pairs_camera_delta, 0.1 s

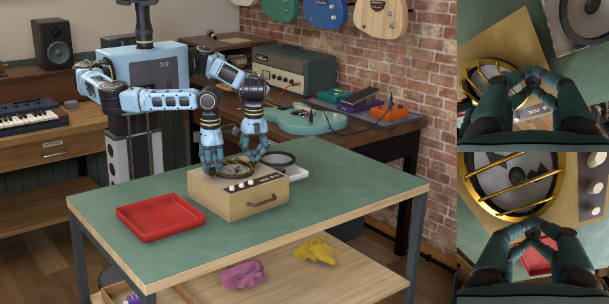R -51 50 1692, 1 94 35, 32 33 -89, 0, tips 19 -4 130, 19 6 131, -19 1 130, -19 -6 130. L 83 13 1783, 2 94 35, 98 -8 18, 0, tips 19 5 130, 19 -6 130, -19 -5 131, -19 5 130. Base. Camera 770, -1 -93 -36

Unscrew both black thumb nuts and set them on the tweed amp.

R: position x=+0 y=+0 z=+0 rotation rx=-0.4 ry=-35.5 rz=-13.5 thumb thumb_x=+0 thumb_y=+15 thumb_z=-8 index index_x=+0 index_y=-24 index_z=-15 middle middle_x=+0 middle_y=-20 middle_z=-13 ring ring_x=+0 ring_y=+21 ring_z=-12 | L: position x=+0 y=+0 z=+0 rotation rx=-0.4 ry=-35.1 rz=-13.3 grip=+1 thumb thumb_x=+0 thumb_y=-15 thumb_z=-8 index index_x=+0 index_y=+22 index_z=-13 middle middle_x=+0 middle_y=+22 middle_z=-13 ring ring_x=+0 ring_y=-20 ring_z=-12
